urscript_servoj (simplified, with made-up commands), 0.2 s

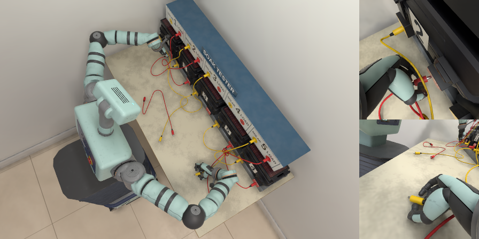R joints 101 90 -108 94 -58 96 79, 412 -334 -1, -57 4 -82, 7 100 0, 12, tips 14 22 91, 14 57 91, 6 37 62. L joints 87 90 -69 98 -120 84 -67, 613 375 50, 40 -52 -75, 1 -82 57, 2, tips 12 -28 90, 16 -47 92, 6 -38 52. Torso joints 110. Base. Camera 207 -456 1265, 20 32 -93, 87 -49 2
right: servoj([1.7712, 1.5763, -1.8771, 1.6400, -1.0048, 1.6697, 1.3748])
right: rq_move(216)
right: set_thumb([0.014, 0.022, 0.091])
right: set_index([0.014, 0.057, 0.091])
right: set_middle([0.006, 0.037, 0.062])
left: servoj([1.5186, 1.5629, -1.1967, 1.7164, -2.0881, 1.4633, -1.1691])
left: rq_move(249)
left: set_thumb([0.012, -0.028, 0.090])
left: set_index([0.016, -0.047, 0.092])
left: set_middle([0.006, -0.038, 0.052])
set_torso([0.110])
set_base([0.000, 0.000, 0.0000])

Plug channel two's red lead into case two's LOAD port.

right: servoj([1.7681, 1.5728, -1.8778, 1.6363, -1.0025, 1.6697, 1.3712])
right: rq_move(217)
right: set_thumb([0.014, 0.022, 0.090])
right: set_index([0.014, 0.057, 0.092])
left: servoj([1.5213, 1.5575, -1.1973, 1.7098, -2.0900, 1.4658, -1.1710])
left: rq_move(253)
left: set_thumb([0.017, -0.048, 0.078])
left: set_index([0.020, -0.028, 0.078])
set_base([0.000, 0.000, -0.0002])
